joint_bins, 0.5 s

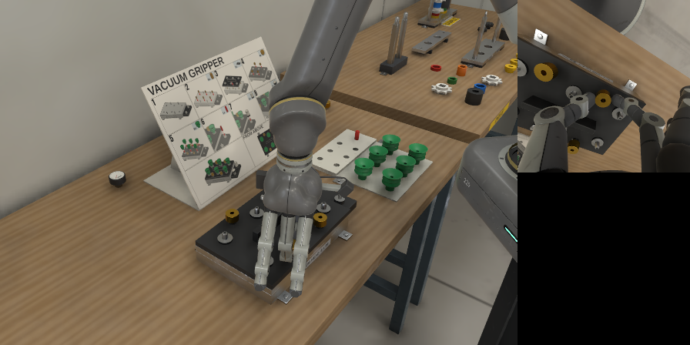R joints 31 31 12 132 -25 22 -76, 425 -129 879, 0 0 -100, 36 93 0, 27, tips 0 -26 176, 30 124 157, 0 24 178, -30 125 157. Torso joints 819. Base. Camera 588 549 1510, -12 -82 -56, -99 15 0

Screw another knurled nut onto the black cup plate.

127 128 128 129 128 127 129 45 128 128 128 128 128 128 128 130 128 128 128 128 128 128 128 128
